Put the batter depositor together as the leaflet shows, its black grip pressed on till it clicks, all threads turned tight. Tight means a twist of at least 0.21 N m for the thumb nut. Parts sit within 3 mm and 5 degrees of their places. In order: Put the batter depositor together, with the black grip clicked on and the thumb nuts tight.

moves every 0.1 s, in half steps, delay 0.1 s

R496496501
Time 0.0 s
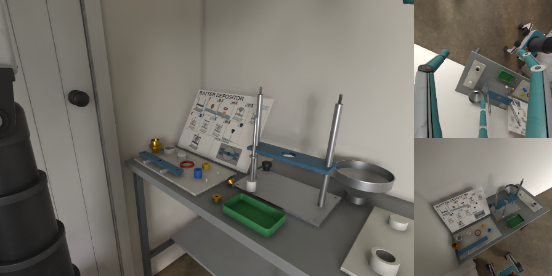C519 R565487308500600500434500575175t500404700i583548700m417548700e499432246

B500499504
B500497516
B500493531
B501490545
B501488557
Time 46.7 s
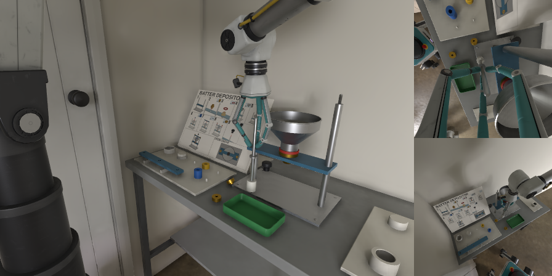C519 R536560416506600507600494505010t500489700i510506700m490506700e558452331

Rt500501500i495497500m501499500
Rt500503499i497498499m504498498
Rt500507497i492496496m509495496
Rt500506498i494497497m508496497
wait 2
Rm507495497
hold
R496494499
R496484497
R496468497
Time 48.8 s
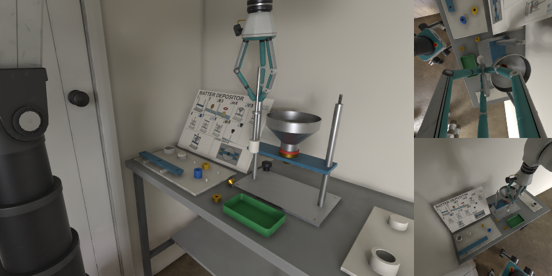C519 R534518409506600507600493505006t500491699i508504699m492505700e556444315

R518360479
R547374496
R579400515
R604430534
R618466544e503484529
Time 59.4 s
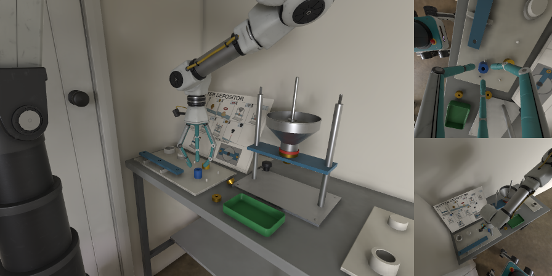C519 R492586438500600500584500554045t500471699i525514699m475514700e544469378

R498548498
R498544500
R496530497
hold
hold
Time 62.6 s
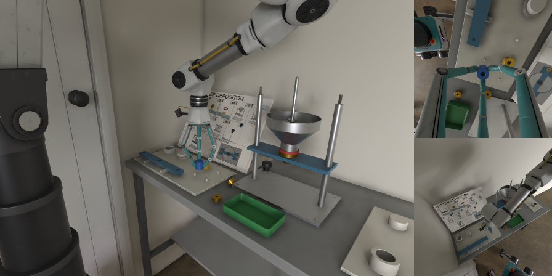C519 R495582437499600501584500554025t500481698i516509699m483509699e547464373

R568376471
R572376470t500508498i487493495m515493495e536428419
R574376468t500510497i485491494m517492494
R576378468t500512497i483490493m519491493
R576378468i482490493m519490493
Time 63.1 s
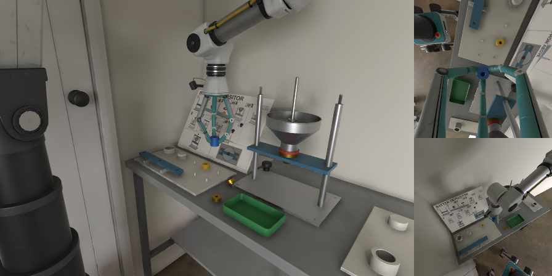C519 R510558432499600501584500554024t500481698i516509698m484509699e555451356

R577378466
R579380467t500512496
R579380467
R579382465e505466422
R581382465
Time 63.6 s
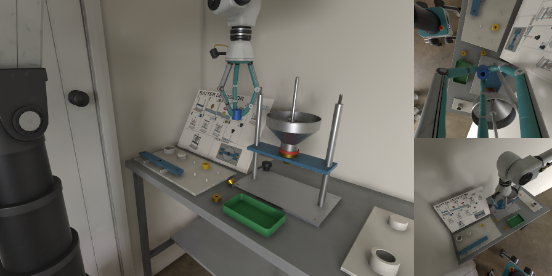C519 R526534426499600501584500554024t500482698i516509698m484509699e557443339

R581382465t500509497i485491494m516492494
R583384465t500506499i488493496m513494496
R587386466t500507498i487493495m514493495
R591390467t500508498
R596396470498500498500t500508498i488494496m513494496
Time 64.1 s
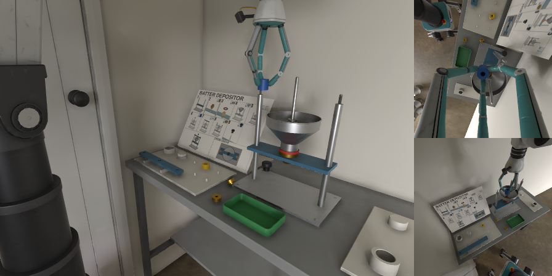C519 R544511419499600501584500554025t500481698i516509698m484509699e557439327

R598416472i487493495m514494495
R595448480i488494496m513494496
R579480487
R556506493
R531518497
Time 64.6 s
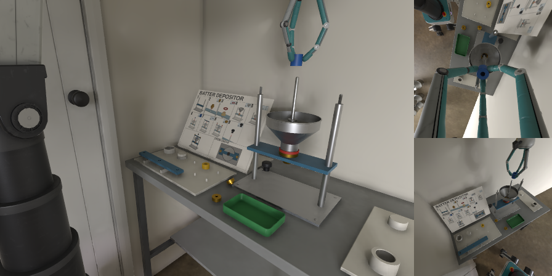C519 R563499415499600500584500554025t500481698i516509698m484509699e557439324

R513520498
R502516498
hold
hold
hold
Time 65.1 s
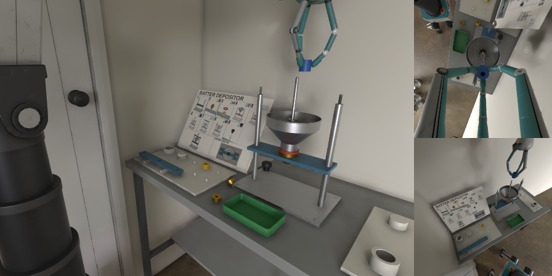C519 R566502415500600500584500554025t500481698i516509698m484509699e557439323

hold
R496498499
R492500501
R489502502
R485502504
R485502504
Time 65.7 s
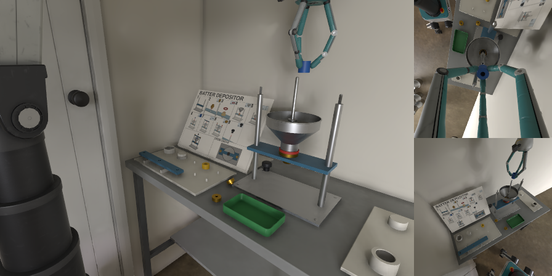C519 R565503415500600500584500554025t500481698i516509698m484509699e557440324

R485502504
R485502504
R485502504
R485504504
R489506504
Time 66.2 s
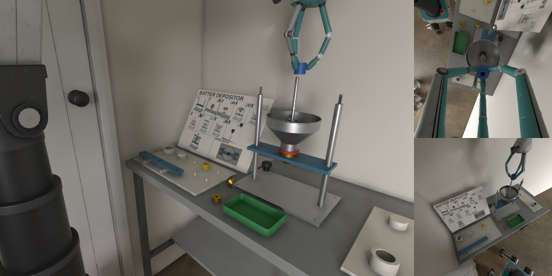C519 R563504416500600500584500554025t500481698i516509698m484509699e557440324

R491508503
R494510499
R496510499
R496510497
R496510497
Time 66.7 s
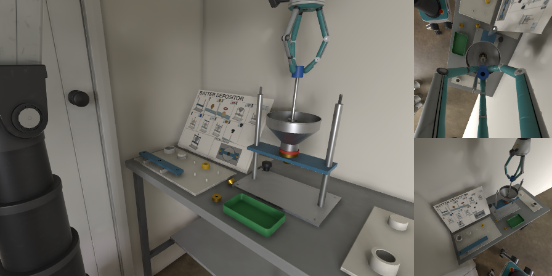C519 R562507416500600500584500554025t500481698i516509698m484509699e557440325

hold
R496502499
hold
hold
R498516500
R498538500
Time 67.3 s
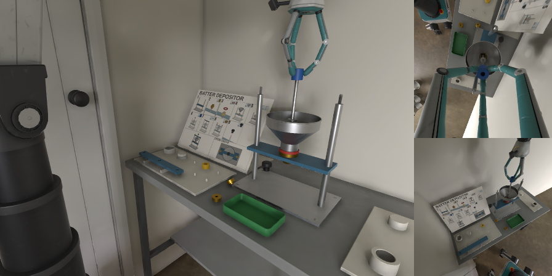C519 R562508416500600500584500554025t500481698i516509698m484509699e557441325

R498568498
R498586498
R496598497
R496598497
R496584497
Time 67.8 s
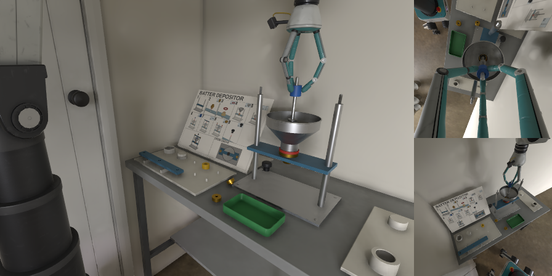C519 R562523416500600500584500554025t500481698i516509698m484509699e557445325

R498564500
R498544500502500500500e502506500
R496528499
hold
hold
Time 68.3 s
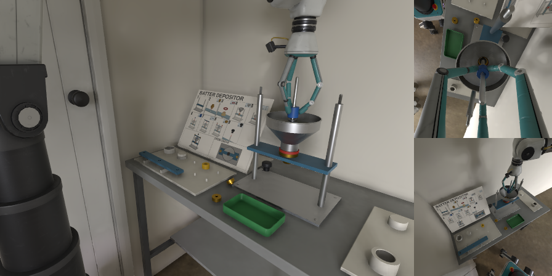C519 R562535416500600500584500554025t500481698i516509698m484509699e558446326

hold
hold
Rt500505499i490495497m509495497
Rt500502500i497498499m503498499
Rt500499500i501500500m500501500
Ri501501500m499501500
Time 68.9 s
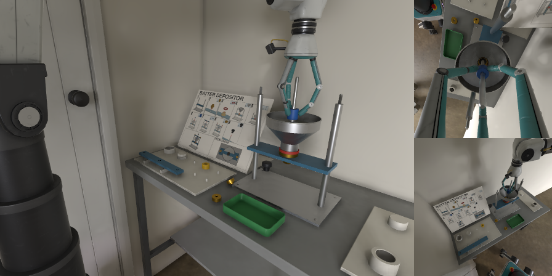C519 R562536416500600500584500554026t500480699i516509699m483509699e558446326

Rt500498500i502501500m499501500
Rt500498500i502501500m498501500
Rt500494500i505503500m495503500
Rt500488500i510506500m490506500
Rt500486500i512508500m488507500
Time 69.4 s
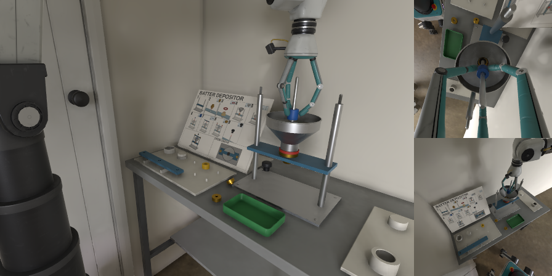C519 R562535416500600500584500554036t500475699i521512699m479512699e558446326

Rt500491501i509506501
Rt500496501
hold
R498496498
R498488498
R498474498
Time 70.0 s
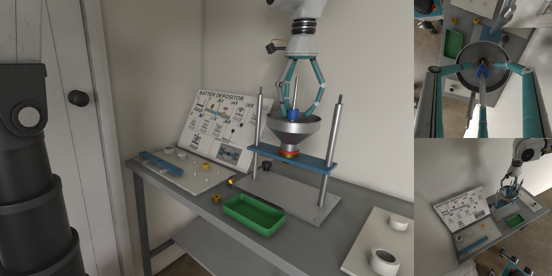C519 R562535416500600500584500554061t500463700i532519700m468518699e558446325

R496446499
R496414499
R496376499
R490354498
R458360495500498500500e498470500
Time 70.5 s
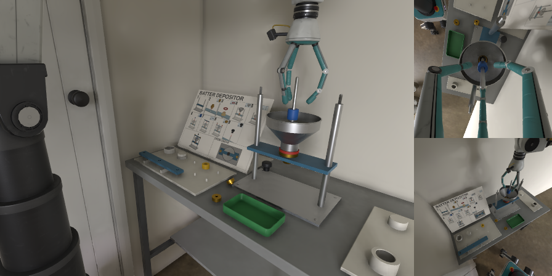C519 R562521416500600501584500554061t500463700i532519700m468518699e557443324

R418388494498496500500e498472500
R382448504498494500500e500480514
R361508519498492500500e503494533
R356556534498492500500e503502553
R358584545500492500500e503508567
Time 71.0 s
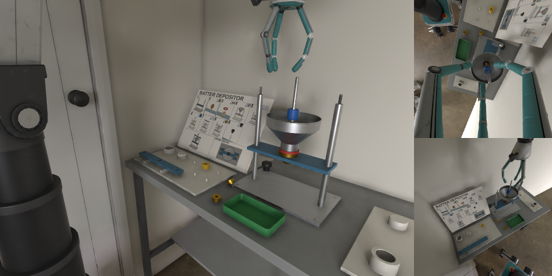C519 R544507418500600500582499557061t500463700i532519700m468518699e557439329

R364596550500492502500e500514581
R367600552500492502500e496520595
R371604555500492502500e493524600
R373606555502492500500e486528607
R373608557502492500500
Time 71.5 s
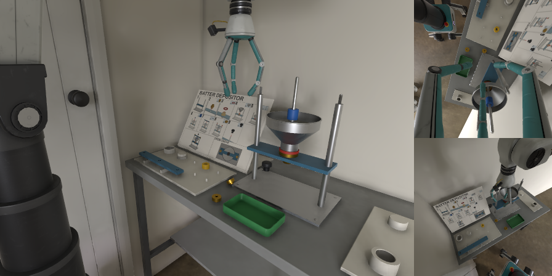C519 R518527428500600499579500561061t500463700i532519700m468518699e556443350

R373606557502492500500
R374606562
R374604562502494502500e451558620
R374604564502492502500e441558620
R375602566502492500500
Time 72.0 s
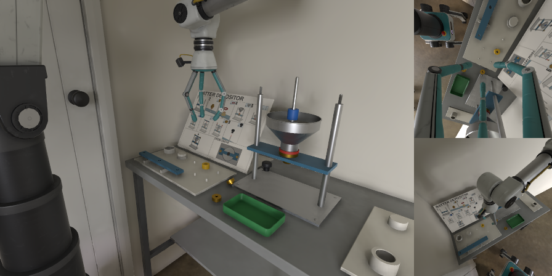C519 R493549441500600499576500565061t500463700i532519700m468518699e547453376

R375602568502492500500
R374602570502492500500
R376600570502492500500e404572599
R380600571504492501500e397570590
R396592561e404564573
